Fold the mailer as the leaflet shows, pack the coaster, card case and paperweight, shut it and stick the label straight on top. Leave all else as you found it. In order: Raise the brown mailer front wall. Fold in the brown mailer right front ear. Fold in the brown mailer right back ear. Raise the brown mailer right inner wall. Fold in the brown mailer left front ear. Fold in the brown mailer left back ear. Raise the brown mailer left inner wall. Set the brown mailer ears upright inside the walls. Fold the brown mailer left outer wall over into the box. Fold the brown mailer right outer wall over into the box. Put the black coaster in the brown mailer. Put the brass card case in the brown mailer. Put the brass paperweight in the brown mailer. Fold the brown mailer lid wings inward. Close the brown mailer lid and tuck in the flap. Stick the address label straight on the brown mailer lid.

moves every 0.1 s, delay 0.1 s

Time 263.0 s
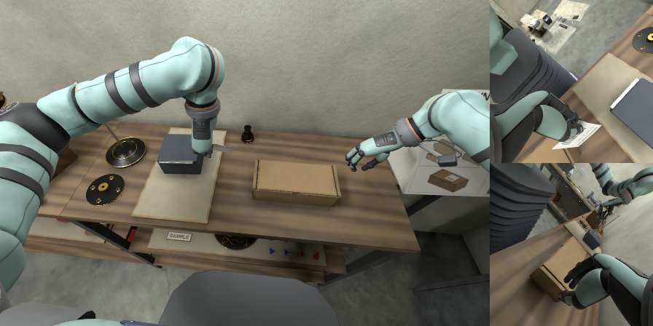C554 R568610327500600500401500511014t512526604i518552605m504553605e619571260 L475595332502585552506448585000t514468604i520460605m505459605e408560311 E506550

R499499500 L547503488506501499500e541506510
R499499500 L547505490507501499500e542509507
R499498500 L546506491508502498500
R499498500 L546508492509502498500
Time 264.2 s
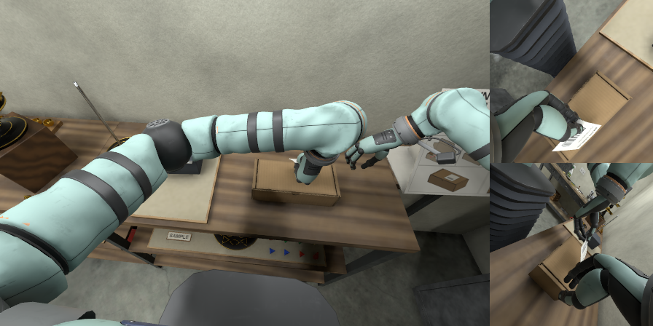C554 R568610328500600500401500511014t512526604i518552605m504553605e618571261 L529606326507567574508426567000t514467604i519460605m505459605e459570310 E506550

hold
hold
Li497511495
L499500499500501499500
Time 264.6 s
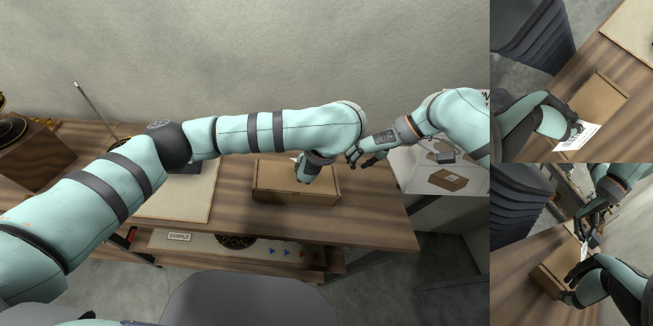C554 R568610328500600500401500511014t512526604i518552605m504553605e618571261 L529605326508567574508426566000t514467604i519460605m505459605e459570310 E506550

L498505499499503495500
L496511499499506491500
L496513499499506492500
L498514499500503495500
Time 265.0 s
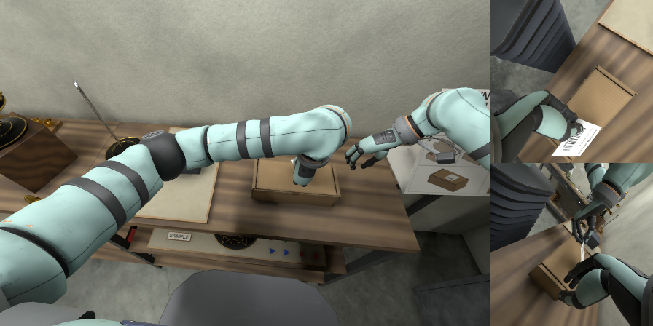C554 R568610328500600500401500511014t512526604i518552605m504553605e618571261 L529609326518567572506426567000t515467604i518459605m505460605e455576309 E506550

L499514498500501498500
L499513496500501500500e500513493
L499512494
L498512493
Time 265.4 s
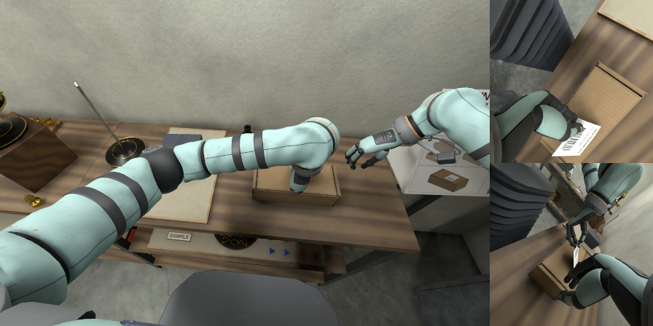C554 R568610328500600500401500511014t512526604i518552605m504553605e618571261 L529616326521566572505426567000t515467604i518459605m505460605e453583306 E506550

L498513493
L498512495
L498507497
L499501498
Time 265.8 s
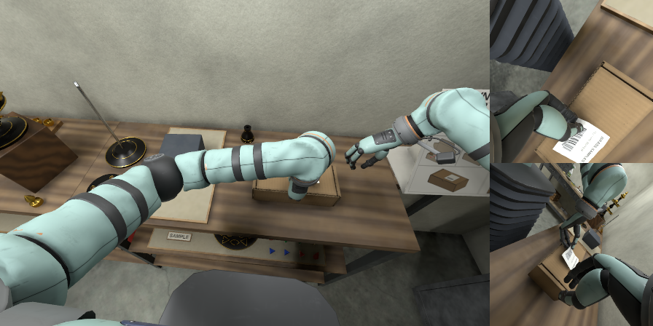C554 R568610328500600500401500511014t512526604i518552605m504553605e618571261 L528622324521566572505426567000t515467604i518459605m505460605e453587304 E506550

hold
Lt504482492i499511495
hold
hold
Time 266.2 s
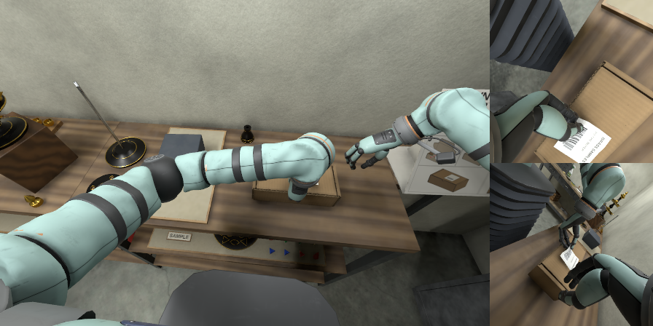C554 R568610328500600500401500511014t512526604i518552605m504553605e618571261 L529622323521566572505426567000t516467604i521459605m505460605e452587304 E506550

L498498499t501482493i494512495
hold
L498498499
Li498512495
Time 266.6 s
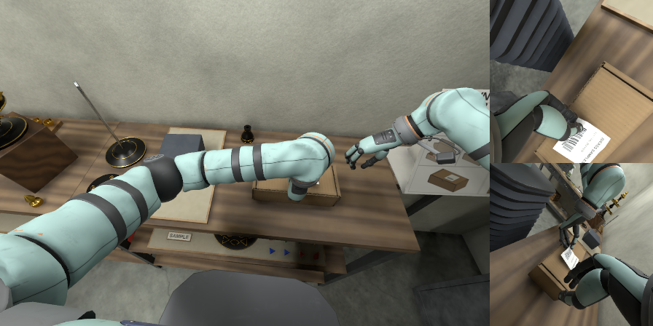C554 R568610328500600500401500511014t512526604i518552605m504553605e618571261 L528622323521566572505426567000t514467604i518458605m505460605e452587304 E506550

hold
hold
R487502500
R476507500 L499499499500501500500i500510496
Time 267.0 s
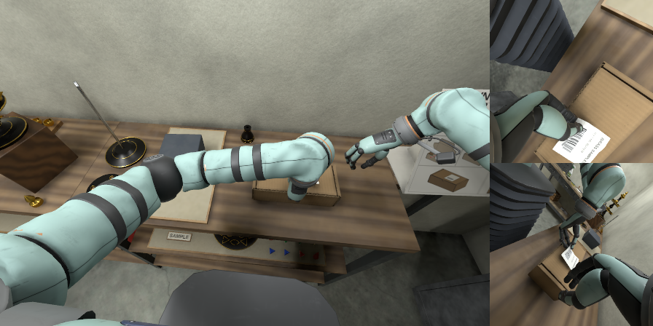C554 R568610328500600500401500511014t512526604i518552605m504553605e618571261 L528622323521566572505426567000t514467604i517459605m505460605e452587304 E506550

R472508501
R471507501500500501500
R472507501 L499498499500501500500
R473508501
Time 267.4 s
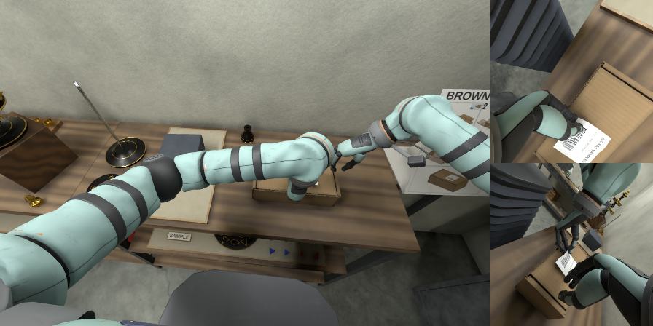C554 R556614329500600500401500511014t512526604i518552605m504553605e614575265 L528622323522566571506426567000t515467604i518459605m505460605e452587304 E506550

R472508501 L499498499500501499500
R472508500 L499498499500501499500
R472507501 L498499499500501500500
R474507501
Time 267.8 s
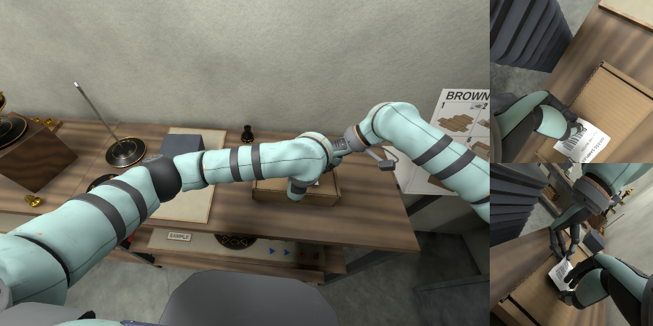C554 R544619330499600500401500511014t512526604i518552605m504553605e609580270 L528622323524566571507426567000t515467604i518459605m505460605e452587304 E506550

R484508500 L499498499500501500500
R494508499
R499508498
R500509499
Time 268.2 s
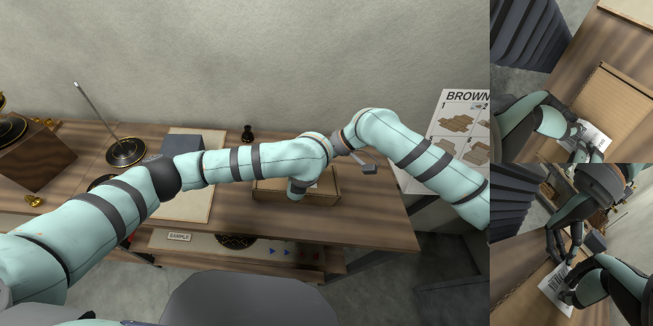C554 R538623330499600500401499511014t512526604i518552605m504553605e605583272 L528622323524567571508426567000t515467604i518459605m505459606e452587304 E506550

R501507499
Lt502483492m499508495
R501504499i499501501
hold
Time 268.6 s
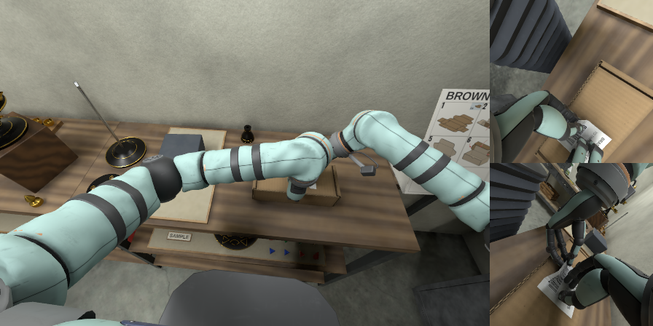C554 R538624330499600500401499511013t512526604i518552605m504552605e605584272 L528622324524567571508426567000t514467604i518459605m503458606e452587304 E506550

L499498499
hold
Rm500501501
Ri500502501
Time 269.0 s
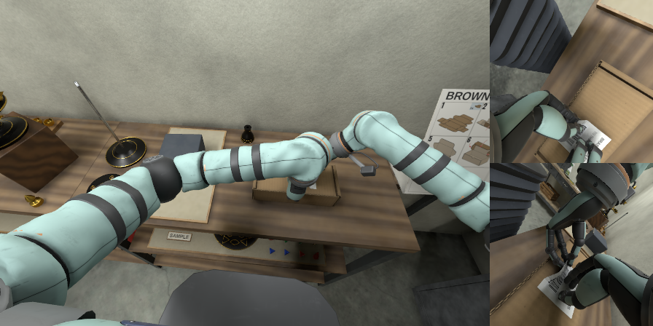C554 R538624330498600500401498511013t512526604i517552605m504552605e605584272 L528622324524567571508426567000t514467604i518459605m501459605e452587304 E506550

Rm500502501 Lt502485494i499508497
Lt501493498i499503499m501503499
Lt500501500i500499500m500499500
Ri500502501 Lt500501500
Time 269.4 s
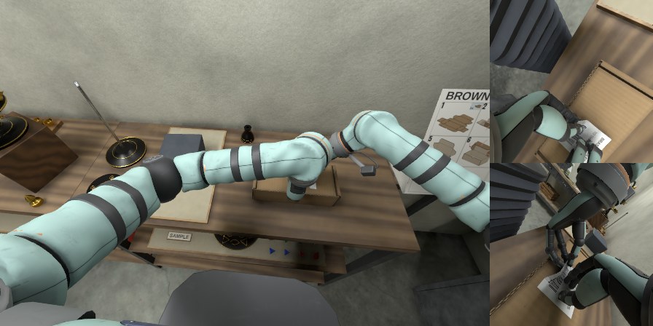C554 R538624330498600500401498511013t512526604i517552605m504552605e605584272 L529622324524567571508426567000t513468604i518459605m501458606e452587304 E506550

L499498499t500501499i500498500m500499499
Lt500501500i500497501m500498500
Lt500504500i500493501m499495500
Lt500509500i500487499m500488499
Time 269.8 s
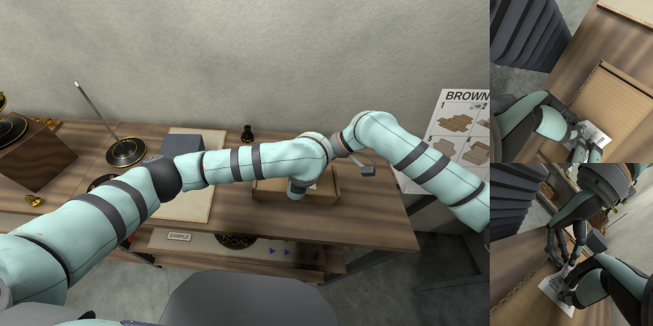C554 R538624330499600500401499511014t512526604i517552606m504552605e605584272 L529622324524567571508426567001t513470604i518458606m501455606e452587304 E506550

Rm499501501 Lt500507500i500482499m501490499
Lt500503500i500482497m501494500
Rt501500500i501502500 Lt500499500i500494499m502498500
Li500501500m502498500
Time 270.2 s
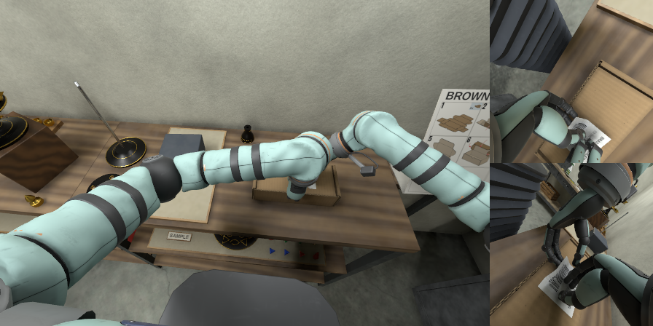C554 R538624330499600500401499511014t512526604i517552606m503552605e605584272 L529622324524566571508426567020t513477604i518443604m502446605e452587304 E506550

Li500502501m502499500
Li500502501m502499500
Rm500502501 Lm502498501
Rt501500501 Lm501498501
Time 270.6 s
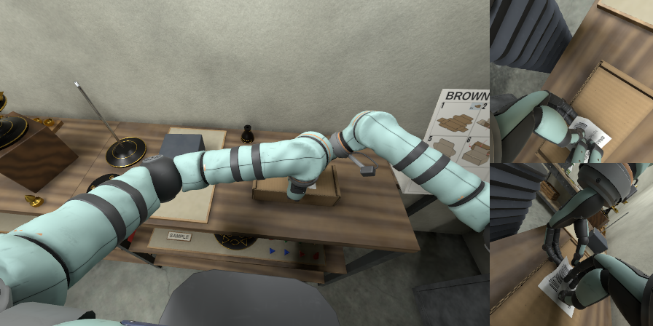C554 R538624330499600500401499511014t513526604i518553606m503552605e605584272 L529622324524567571508426567017t513476604i518445605m504447604e452587304 E506550

Ri500500501 L497495494i500501500
Ri499499500m501501502 L496491488
L496488484
Rt498499500 L494487483m499501500
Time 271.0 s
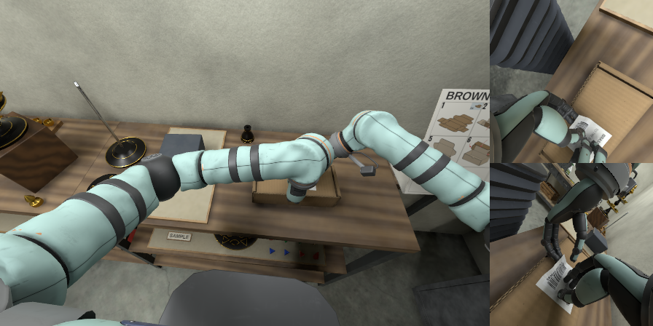C554 R538624330499600500401499511013t515527605i518553606m504552605e605584272 L528620320524567571508426567018t513476604i518445605m505445606e451587304 E506550

R501499504 L485482487
R502494511m500502501 L474474489
R501497512 L467469490
R500504509m500500499 L465469490e473477513
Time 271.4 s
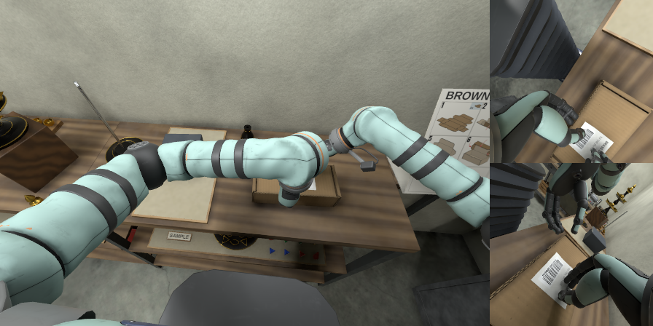C554 R539623334499600500401499511014t513526605i517552606m504553607e604583273 L520611315525566571508426567017t513475604i518446605m504445606e446582308 E506550

R499504503m500499499 L464475493e471481509
L465482497e469486505
R494499501 L467488500e470491502
R486494502m499500500 L469492501e471494500
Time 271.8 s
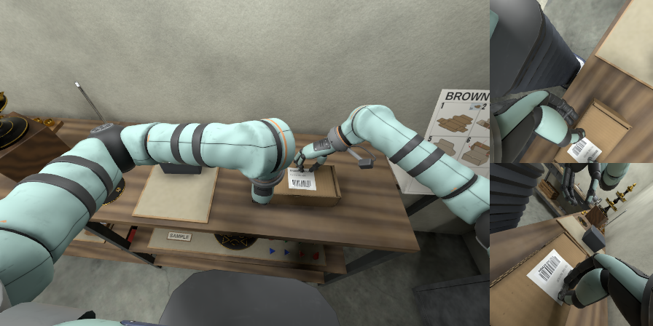C554 R539624335500600500401499511014t513526605i517552606m504552605e603583275 L505602313525566571508426567017t513475604i518446605m504445606e433574313 E506550

R484497501 L470493501e472495498
R487504500 L471493499
R493505499 L481495498
R497503498 L493498498
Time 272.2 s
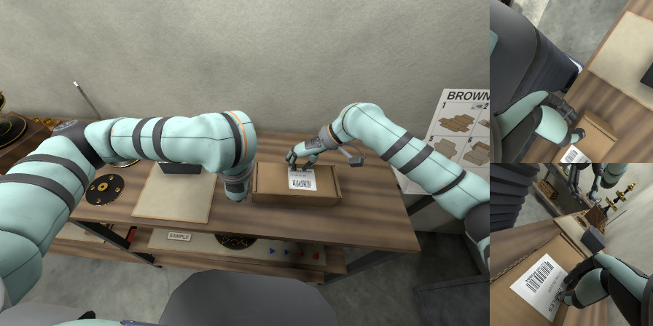C554 R533623336500600500401500511016t512524605i517552605m503552605e600584277 L493599312525566571508426567017t513475604i518446605m504446606e420571312 E506550

R498499493t501504499m501500500 L499499500
R498495486
R498498485i501500500
R499504488
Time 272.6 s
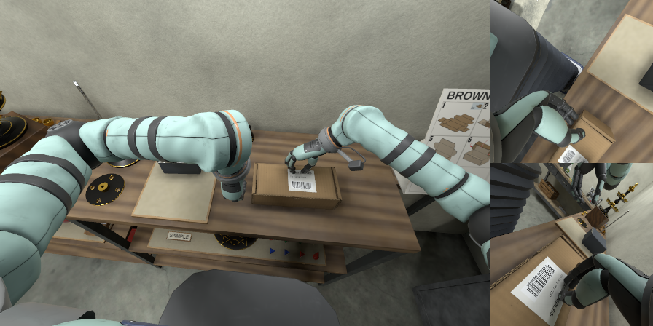C554 R532623332500600500401500511014t513527604i517552606m504552605e601584276 L492599312524567571508426567017t513475604i518446605m504446606e418571311 E506550

R499504492t500499500
Ri500501500
R499499493t500499500
R498494486m499502501
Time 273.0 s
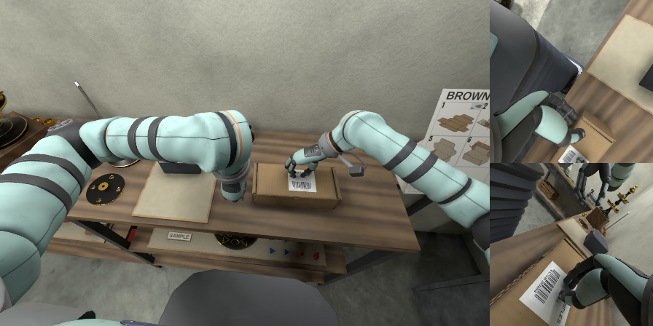C554 R532624330499600500401499512012t512527604i518551605m504551605e602585274 L492599313524566571508426567017t513475604i518446605m504446606e419571312 E506550

R498497485
R499504488
R499505493m500499500
R500502497m501500500
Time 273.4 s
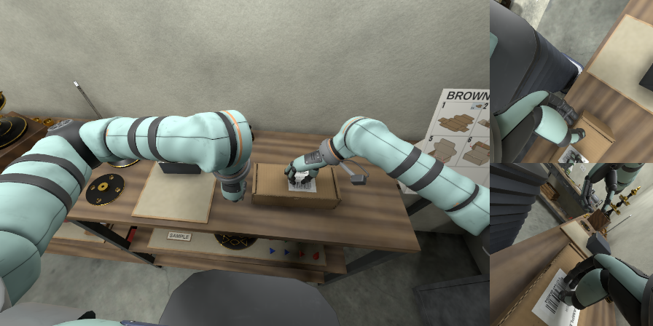C554 R532624325499600500401499512014t512526604i518552605m503552605e604585271 L492599312524566571508426567017t513475604i518446605m504446606e419571312 E506550

R506498498
R514494497
R515497497
R512504498
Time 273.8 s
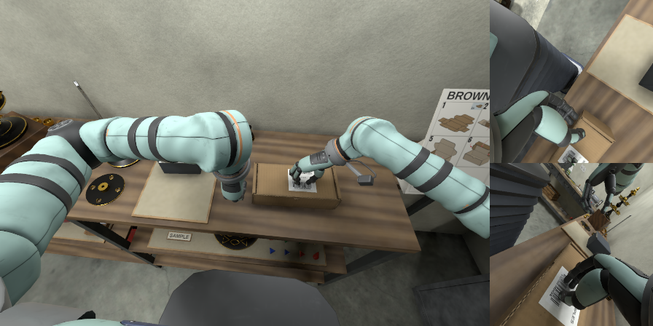C554 R535623324499600500401499511014t512526604i518552605m504552605e607584270 L492599312524567571508426567017t513475604i518446605m504446606e419571311 E506550

R507505499
R502501499
R500492499m499501500
R500481499t501503499i500497499m500499500
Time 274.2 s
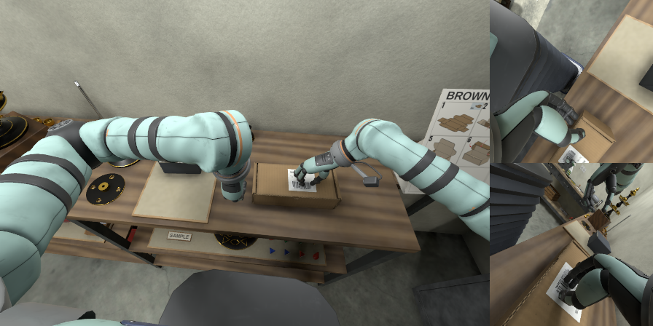C554 R538624324499600500401499511014t513527604i518553605m504552605e608584268 L492599313524566571508426567017t513475604i518446605m504446606e419571312 E506550

R500481499t500500501i500499500m500500501
hold
hold
Rt500499500m500500499
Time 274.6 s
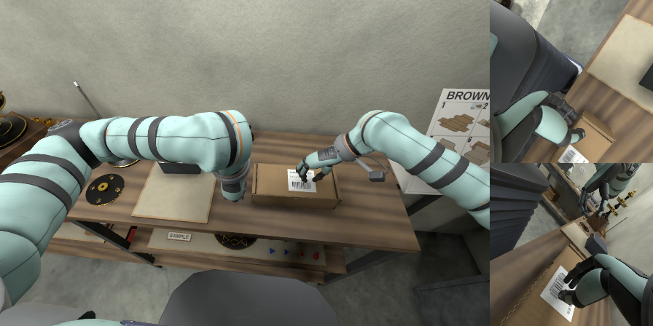C554 R538619323499600500401499512013t513527605i518552605m504553606e609581269 L492599312524567571508426567017t513475604i518446605m504446606e419571311 E506550

Rm500500499
hold
R499499500
L500499499
hold
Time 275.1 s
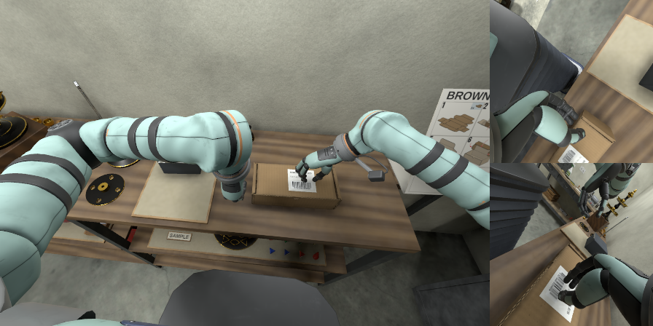C554 R538619324499600500401499511014t512526605i518552605m504552605e609581269 L492599313524567571508426567017t513475604i518446605m504446606e419571311 E506550

hold
R487505495500499500500
R476512491500498501500
R481514493500498501500
R491512496
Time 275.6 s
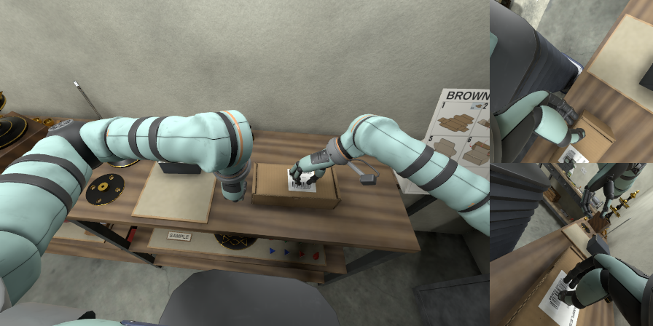C554 R533622322499600500400499510014t512526605i518552605m504552605e606583270 L492599313524567571508426567017t513475604i518446605m504446606e419571311 E506550

R497507498
R501503498i500501500
R509499498t501502500
R516495498m500500501
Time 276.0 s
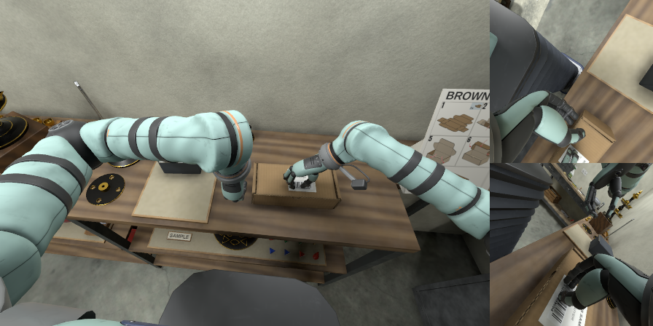C554 R531624322498600500400498509014t512526604i518552605m504552605e605585271 L492599313524566571508426567017t513475604i518446605m504446606e419571312 E506550

R515499498
R510505498
R504504498t500499500
R503503499500500499500m500499500
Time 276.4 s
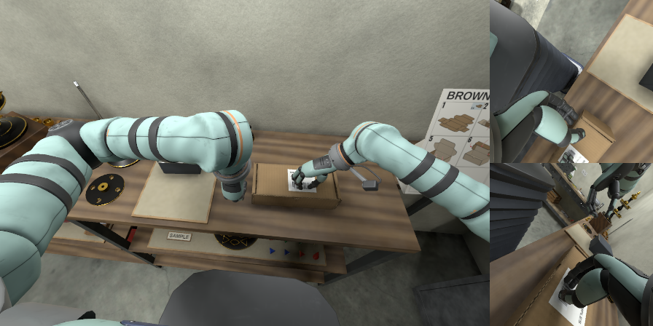C554 R536624321498600500400498509012t513528604i518552605m504553605e608584267 L492599313524566571508426567017t513475604i518446605m504446606e419571311 E506550

R505498504
R510493510t500497501
R514493516t500498500
R515496518
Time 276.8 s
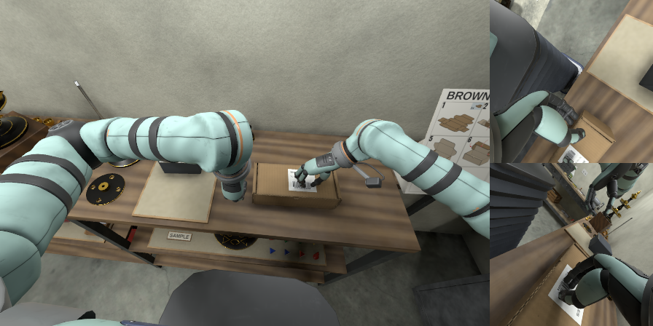C554 R539623323499600500400499509014t513527605i518552605m504552605e609583268 L492599313524567571508426567017t513475604i518446605m504446606e419571312 E506550

R510502512t500501500
R504507505t500501500e495507500
R500505500
R500504499m500501500
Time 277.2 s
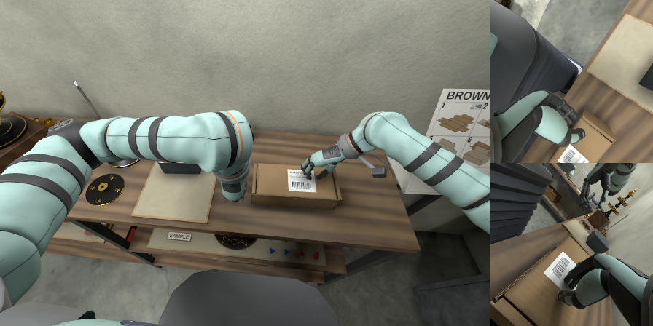C554 R543624329498600500400498509013t513526605i518552605m504551605e608583269 L492599313524566571508426567017t513475604i518446605m504446606e419571312 E506550

hold
hold
Rm500501501
hold
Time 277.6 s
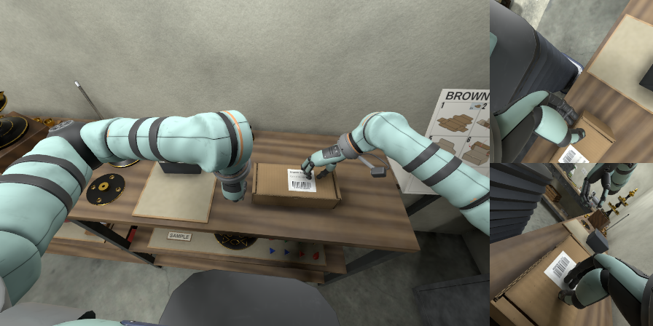C554 R544624329499600500400499509013t513527604i518553605m504552605e608583270 L492599313524566571508426567017t513475604i518446605m504446606e419571312 E506550

R500502499t499496500i500503500m499505501 Lt499503500i500497500m500497499
R502491498t499489500i500510500m499512501 L496497498t499509500i500491500m500492499
R506479495t499481500i499517500m499519501 L492495496t500514500i500486500m500486500
R515474487t500482500i500517500m500518500 L490494495t500515500i500485500m500485500
R525475479t500489500i500511500m501510499 L489494494
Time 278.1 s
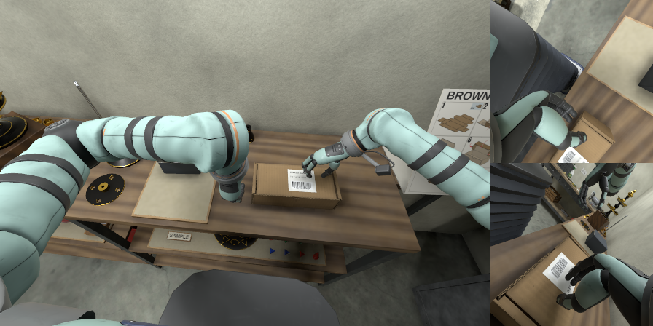C554 R545620328499600500400499509033t512517605i518562605m503563606e609580268 L490598312524567571508426567032t512483605i518438605m504438605e417570311 E506550

R531478476i500504500 L490494493i500495500m500495500
R533479476500500499500i500501500 L491494495
R533480477 L491494496
R532480477 L489495496
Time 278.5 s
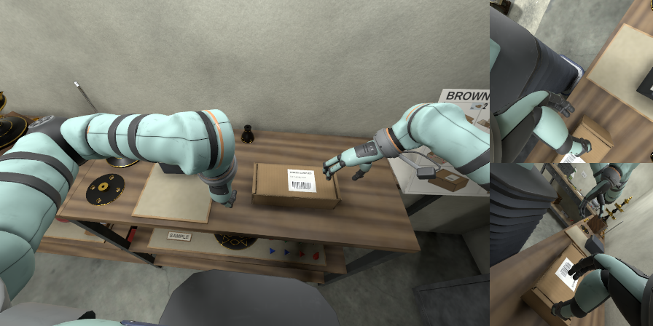C554 R558610319499600501400499509054t512507604i518572605m504572605e620572258 L486596310524566571508426567052t513493605i518428605m504428605e413568311 E506550

R532479477499499499500 L489495495
R529480478 L490495496
R517488486 L494496497
R506496494
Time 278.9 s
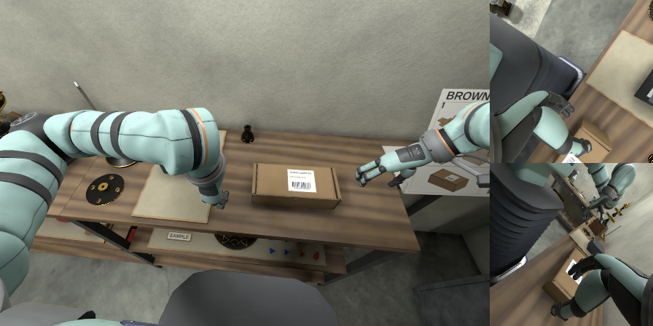C554 R572602310500600501400500509054t512506605i518572605m504573605e627561245 L482594309524566571508426567053t513493604i518428605m504428605e409565310 E506550

hold
R499499500
hold
hold
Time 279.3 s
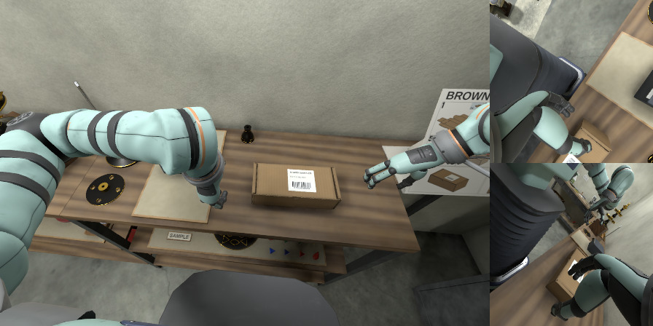C554 R573601308500600500400500509054t512506605i518572605m504573605e627560244 L482594309524567571508426567053t513493604i518428605m504428605e409565310 E506550

hold
hold
R499498499
hold
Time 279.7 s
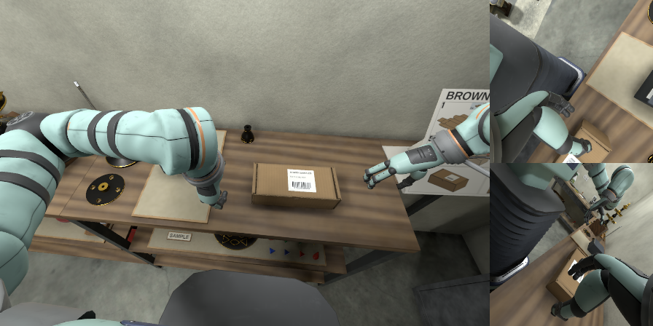C554 R573601308500600500400500509054t512506605i518572605m504573605e627560244 L482594309524566571508426567053t513493604i518428605m504428605e409565310 E506550

hold
hold
hold
hold
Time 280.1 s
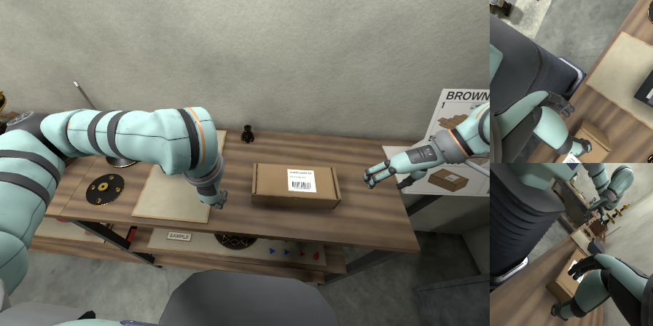C554 R573601308500600500400500508054t512506605i518572605m504573605e627559244 L482594309524567571508426567053t513493604i518428605m504428605e409565310 E506550

hold
hold
hold
hold
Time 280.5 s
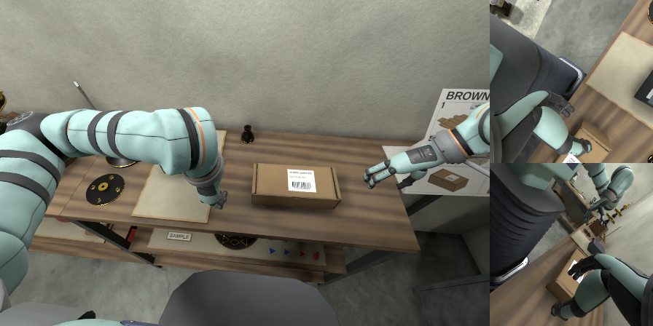C554 R573601308500600500400500508054t512506605i518572605m504573605e627559244 L482594309524566571508426567053t513493604i518428605m504428605e409565310 E506550

done
